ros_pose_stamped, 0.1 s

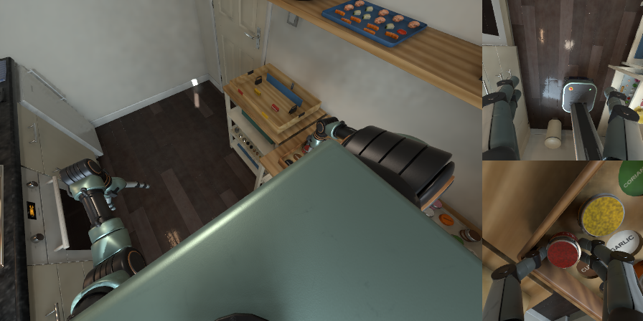R 295 -648 901, 9 -8 -99, -71 69 -12, 45, tips 0 -31 145, 12 31 146, -12 31 146. L 545 237 1009, 0 0 -100, 0 -100 0, 126, tips 0 75 145, 12 -74 147, -12 -74 147. Base. Camera 107 -40 1687, 39 -28 -88, -58 -82 0
right_pose: {position: {x: 0.2948, y: -0.6478, z: 0.9012}, orientation: {x: -0.387, y: 0.920, z: -0.055, w: 0.026}}
right_gripper: {position: 0.0455}
right_thumb: {thumb_x: 0.0000, thumb_y: -0.0313, thumb_z: 0.1453}
right_index: {index_x: 0.0115, index_y: 0.0313, index_z: 0.1462}
right_middle: {middle_x: -0.0115, middle_y: 0.0312, middle_z: 0.1464}
left_pose: {position: {x: 0.5446, y: 0.2369, z: 1.0092}, orientation: {x: -1.000, y: 0.000, z: 0.001, w: 0.001}}
left_gripper: {position: 0.1261}
left_thumb: {thumb_x: 0.0000, thumb_y: 0.0751, thumb_z: 0.1454}
left_index: {index_x: 0.0115, index_y: -0.0741, index_z: 0.1465}
left_middle: {middle_x: -0.0115, middle_y: -0.0741, middle_z: 0.1465}
base: {forward: 0.0000, left: 0.0000, turn_left: 0.000}

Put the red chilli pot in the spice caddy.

right_pose: {position: {x: 0.2946, y: -0.6493, z: 0.8980}, orientation: {x: -0.386, y: 0.920, z: -0.056, w: 0.026}}
right_gripper: {position: 0.0309}
right_thumb: {thumb_x: 0.0000, thumb_y: -0.0209, thumb_z: 0.1429}
right_index: {index_x: 0.0115, index_y: 0.0226, index_z: 0.1445}
right_middle: {middle_x: -0.0115, middle_y: 0.0226, middle_z: 0.1447}
left_pose: {position: {x: 0.5444, y: 0.2367, z: 1.0093}, orientation: {x: -1.000, y: 0.000, z: 0.001, w: 0.001}}
